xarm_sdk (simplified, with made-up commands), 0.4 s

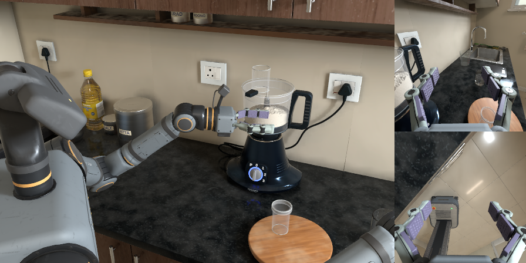R 642 -216 89, 0 0 -100, 0 -100 0, 106. L 636 265 327, 94 -34 -7, -34 -94 1, 84. Camera 148 -611 801, 27 85 -45, 95 -32 -3
right.set_servo_cartesian([641.6, -216.1, 89.4, 179.9, 0.1, 0.0])
right.set_gripper_position(850)
left.set_servo_cartesian([636.0, 264.6, 326.8, 168.3, -85.9, -7.9])
left.set_gripper_position(677)

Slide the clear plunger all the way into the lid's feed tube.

right.set_servo_cartesian([641.4, -216.4, 89.4, 180.0, 0.1, 0.0])
left.set_servo_cartesian([631.2, 206.9, 221.3, 176.7, -84.7, -32.7])
